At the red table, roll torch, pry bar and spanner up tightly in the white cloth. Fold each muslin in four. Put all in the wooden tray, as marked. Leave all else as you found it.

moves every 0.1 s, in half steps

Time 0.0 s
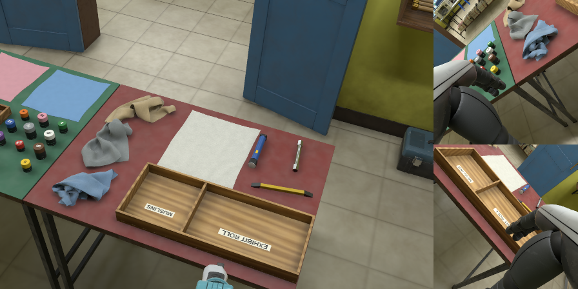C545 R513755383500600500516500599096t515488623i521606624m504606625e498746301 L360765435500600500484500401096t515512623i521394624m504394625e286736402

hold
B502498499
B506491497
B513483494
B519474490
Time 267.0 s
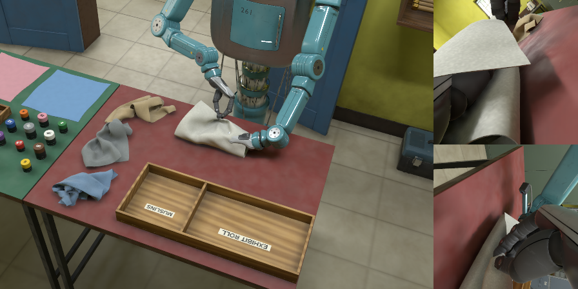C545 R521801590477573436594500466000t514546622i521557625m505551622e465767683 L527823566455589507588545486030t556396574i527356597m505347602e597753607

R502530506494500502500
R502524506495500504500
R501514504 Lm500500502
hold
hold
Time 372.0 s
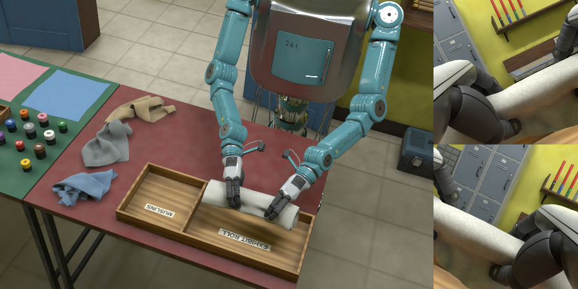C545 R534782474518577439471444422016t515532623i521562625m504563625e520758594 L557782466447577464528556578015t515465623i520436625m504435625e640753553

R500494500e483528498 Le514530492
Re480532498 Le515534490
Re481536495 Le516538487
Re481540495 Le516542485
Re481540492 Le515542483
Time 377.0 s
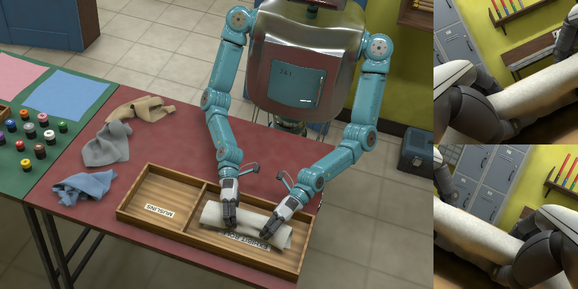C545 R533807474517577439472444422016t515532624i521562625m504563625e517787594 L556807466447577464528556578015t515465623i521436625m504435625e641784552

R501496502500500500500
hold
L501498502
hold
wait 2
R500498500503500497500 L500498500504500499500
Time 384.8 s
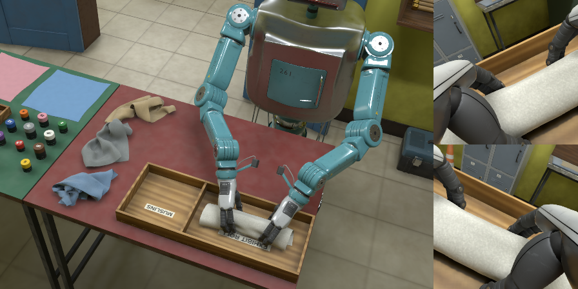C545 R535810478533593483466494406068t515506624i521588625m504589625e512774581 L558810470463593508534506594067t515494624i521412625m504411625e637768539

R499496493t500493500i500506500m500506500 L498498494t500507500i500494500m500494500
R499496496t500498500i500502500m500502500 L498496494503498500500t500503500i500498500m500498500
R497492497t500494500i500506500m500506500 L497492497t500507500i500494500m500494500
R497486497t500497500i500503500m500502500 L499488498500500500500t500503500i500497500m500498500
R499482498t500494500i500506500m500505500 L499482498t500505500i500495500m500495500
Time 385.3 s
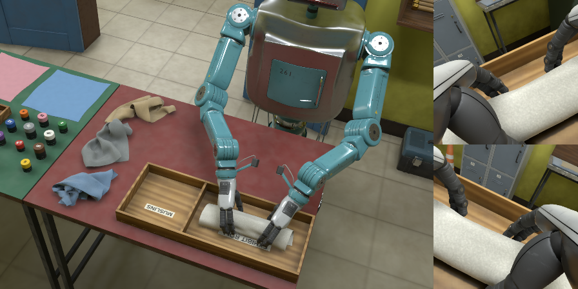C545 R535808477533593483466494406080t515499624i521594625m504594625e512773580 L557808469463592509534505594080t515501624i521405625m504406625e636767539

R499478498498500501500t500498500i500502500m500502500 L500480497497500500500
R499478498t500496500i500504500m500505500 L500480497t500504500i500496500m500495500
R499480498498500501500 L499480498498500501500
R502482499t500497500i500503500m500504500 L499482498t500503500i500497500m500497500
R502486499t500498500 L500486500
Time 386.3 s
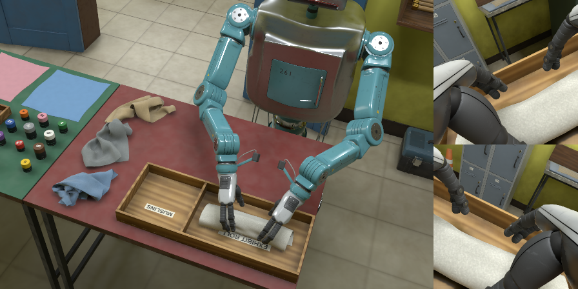C545 R534802477533592481466493406093t515493624i522600625m504601625e511771580 L557802468462592507534506594092t515507624i521399625m504400626e637765538

R501490504 L503490503497500500500
R502478506498500501500 L502478506
R503466507 L503468510497500500500i500501500
R503462510497500503500 L503462510496500501500
R501460514496500501500 L506460513
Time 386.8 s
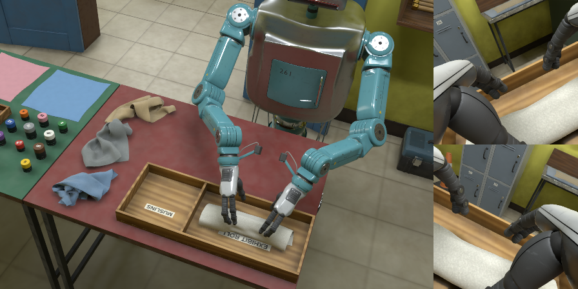C545 R535794479532593479466490406093t515493624i522600625m504601625e510771580 L558794470462592504534510594092t515507624i521400625m504400626e640766537

R501460520496500501500t500501500 L510458515496500501500
R498460530496500501500m500499500 L516460523494502502500t501499500
R494462541496500501500 L522462531494502502500e541508500
R487466551494500502500i500499500e462512533 L527466537494500502500t500496501i500503501m500501500e547510504
R485468558494500502500i499500500 L531468542494500502500t500499500i500501500
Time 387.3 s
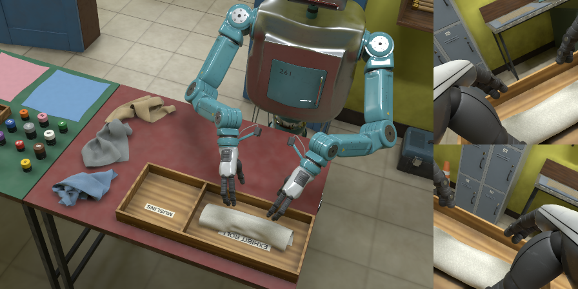C545 R533784489530592474466485407091t515494624i521600626m504600625e503774586 L563785478460592499534515593089t515505625i521401626m504400626e649768537

R483468562494500502500i500499500m500499500 L534470545494500502500t500497501i500502501
R485470564494500502500i499500500m501500500 L536470545494500502500t500501500i500499500
R483472562494500502500t500505501i500497501m500499500 L535470544494500502500t500498500i500501500m500501500
R484472559494498502500t500501500i500499500 L531472542494502502500t500494501i500504500m500503500
R486476550494498502500 L528476534494502502500t500488501i500508501m500505500
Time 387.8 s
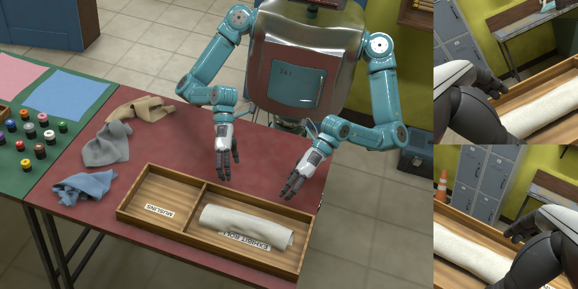C545 R529776505528590468467478408087t515496625i521598626m504599625e494777597 L572776489458590493534522592082t515501626i521405626m504402625e660771541

R490482539 L521482526t500503499i500498499m501500500
R493490523498500501500 L513490516m500498500
L504496505500500500500
L500500500
hold
hold
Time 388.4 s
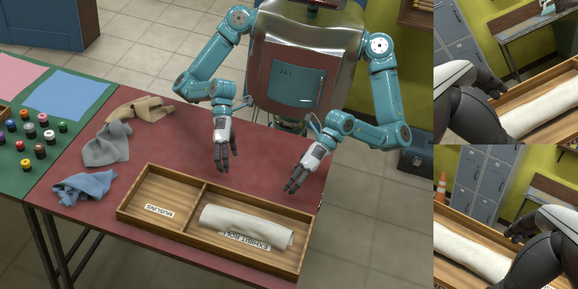C545 R528775509528590467467476409089t515495624i521598626m504599625e491777601 L574775492458590492534524591088t515505624i521402625m504401625e664772542

R500494500 L500494500
R500478500e516490500 L500478500e486494511
R501460502e528478503 L500460500e476484522
R501448502e531466503 L500448503e476472524
R501450502e527464501 L500450503e476468522
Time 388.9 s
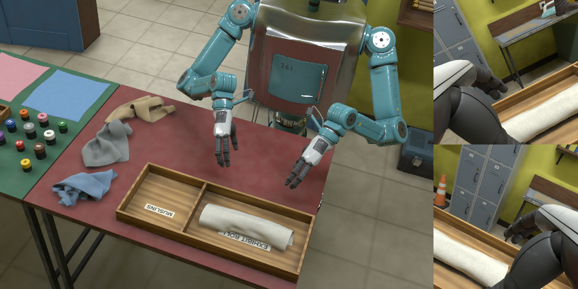C545 R528767509528590467467476409089t515495624i521598626m504599625e496773600 L575767492457590492534524591088t515505624i521401625m504401625e660768545

R499454498e527464501 L500454500e478470520
R499466498e525468506 L500466497e480472524
R500482500e524476511 L500482497e484480525
Re518492506 Le488496517
hold
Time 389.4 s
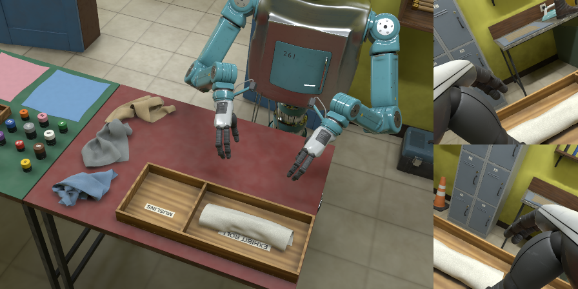C545 R528759509528590467467476409089t515495624i521598626m504599625e502766602 L575759492457590492534523591088t515505624i521401625m504401625e655762550

R500502497 L499502498
hold
hold
hold
B499494500
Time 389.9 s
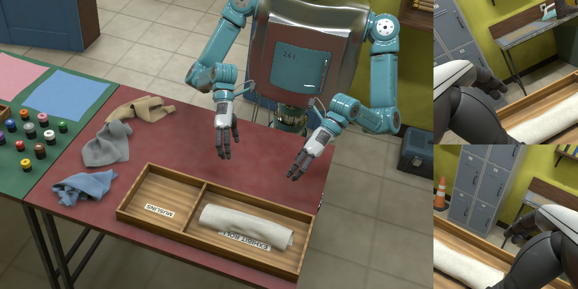C545 R528760509528590467467476409089t515495624i521598626m504599625e502767602 L574760492458590492534524591088t515505624i521401625m504401625e655763550

B498484500
B497472500
B496461500
B495452500
B494445500
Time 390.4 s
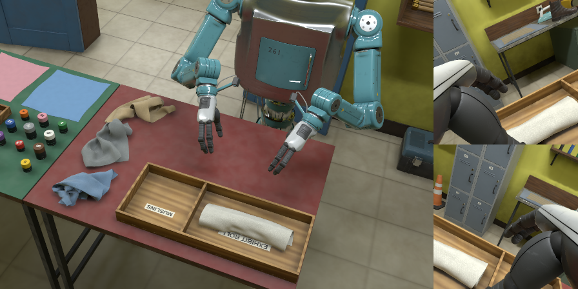C545 R512760515527590467467476409089t515495624i521598626m504599625e486767608 L559760498457590492534524591088t515505624i521401625m504401625e639763557

B493441500
B493438500
B493437500
B493438499
B493442499
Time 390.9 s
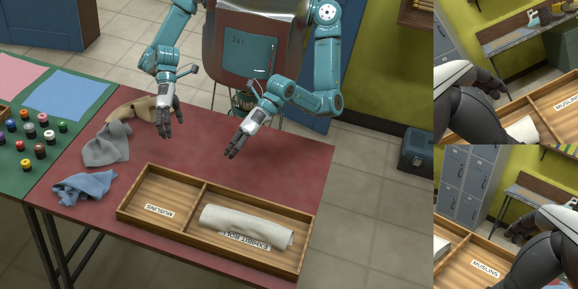C545 R480760529528590467467476409089t515495624i521598626m504599625e454767622 L526760512458590492534524591088t515505624i521401625m504401625e607763570

B494448500
B495455500
B496464500
B497474500
B498485500
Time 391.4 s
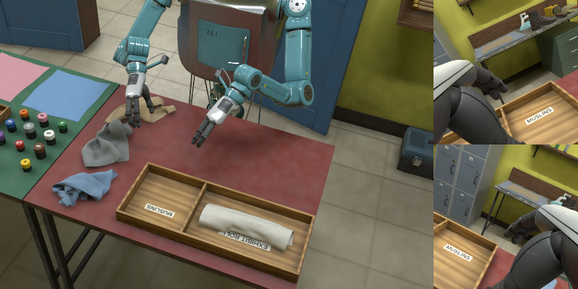C545 R458760539528590467467476409089t515495624i521598626m504599625e433767632 L505759522458590492534524591088t515505624i521401625m504401625e585763580

hold
hold
B500500500
R500510500e504512499 L500510500e496512501
R497526500e509532495 L497526500e490534503
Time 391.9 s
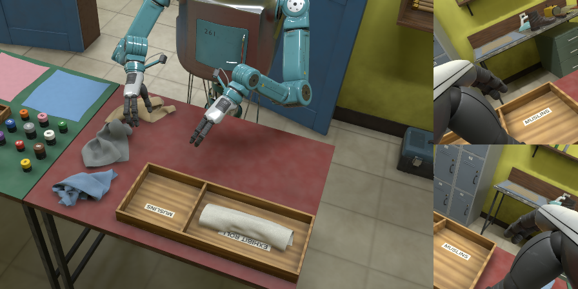C545 R457760539528590467467476409089t515495624i521598626m504599625e432767632 L504760522458590492534524591088t515505624i521401625m504401625e584764580

R499544498502500499500e511550494 L499544498e484554503
R500554497e512560496 L500554497502500499500e485562504
R500554500e512560496 L499554498e488560502
R500546500e508556494 L498546501e490556500
R500540500e507552492 L501540502e489556499
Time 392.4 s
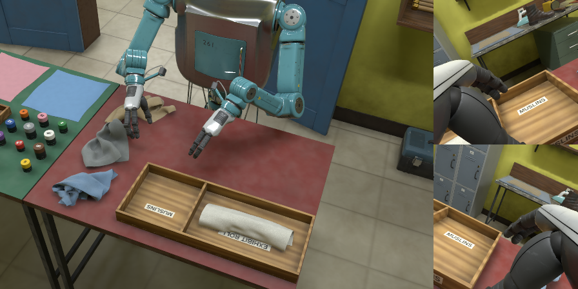C545 R457773539528590467467477409089t515495624i521598626m504599625e435782631 L503773522458591493534523591088t515505624i521401625m504401625e581779581

R500532500e507550487 L501530502e486552496
R501514502498500501500e506536485 L501514502498500501500e487538493
Re505514491
hold
hold
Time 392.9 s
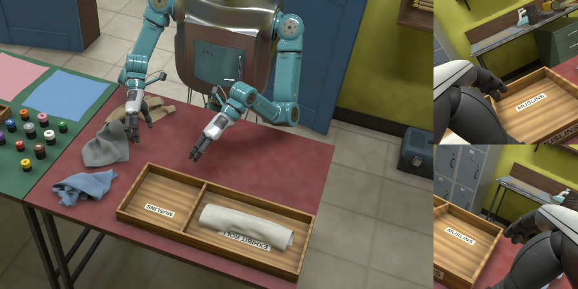C545 R457777539527590466467476409089t515495624i521598626m504599625e436789629 L504777522457590492534524591088t515505624i521401625m504401625e578786580

R500504500
hold
R497498505t500501500 L495502504500502500500t500499500i500501500
R484494518498496504500t500505501i500497501m500498500 L483504511496506501500t500495501i500504501m500501500
R468490531498492507500t500503500i500497500m500497500 L467510519488512502500t500497500i500504500m500503500e504506505
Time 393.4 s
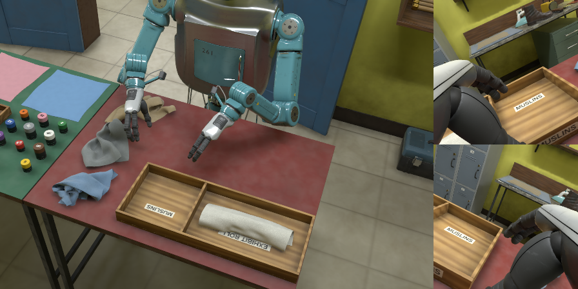C545 R456776541527590467468476408087t515496625i521598626m504599625e435789630 L502777523457590492535525590086t515504625i521403625m504401625e578787581

R456484544495488509500t500503500i500498500m500499500 L455512526483518501500t500496500i500505500m500505500e506508508
R449482551494484512500t500498499i500502499m500499500 L450514530480524504500m500505500
R444480555494482512500t500501500i500498500m500497500 L445516534478526505500t500497500i500505500m500505500
R443482556494482512500t500503500i500498500m500498500 L442518534480526504500t500493500i500505500m500505500
R443480556494484512500t500501500i501500500m500499500 L441518535480524504500t500492500i500505500m500505500e501504504
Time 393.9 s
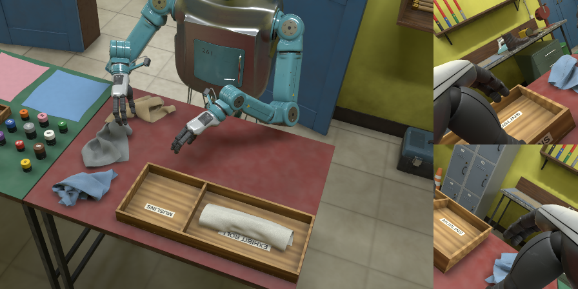C545 R442772554522591465484468407081t515499625i521594626m504595625e422788643 L489781531453587485552541575073t515498625i521410625m504409625e578789584

R447482556494484512500t500504500i500496500m500495500 L442520534480524504500t500494500i500505500m500505500e508496494
R457482552494484512500t500504500 L443524531480524504500i500505500m500505500e500498497
R465486549496484511500m500495500 L440528531483522504500t500497500i500505500m500505500e488504504
R472488545496486511500t500503500i500496500m500497500 L437532530484520503500i500505500m500505500
R477490542496486511500t500503500i500498500 L439536529484518503500t500494500i500505500m500505500
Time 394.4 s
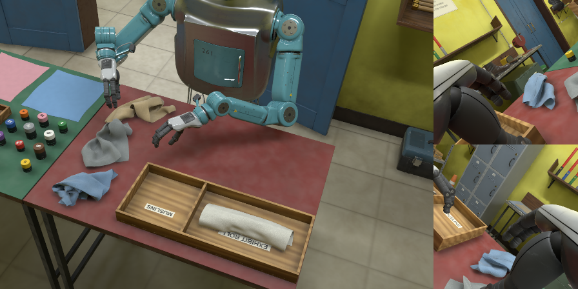C545 R431767568517591463501462407071t515504625i521590626m504589625e413784657 L472788539448583481564553555058t515491625i521418625m504416626e576789584

R481490541495486509500t500499500i500501500 L440538528485518504500t500497500i500505500m500505500
R483490542495486509500t500504500i500496500m500496500 L439538529485518504500t500494500i500505500m500505500
R483490542496486511500i500496500 L437538527486516501500t500497500i500505500m500505500
R483490539496486511500m500495500 L439538526486516501500t500493500i500505500m500505500
R485492538496486511500t500499500i500501500m500499500 L442538524487518503500t500496500i500505500m500505500
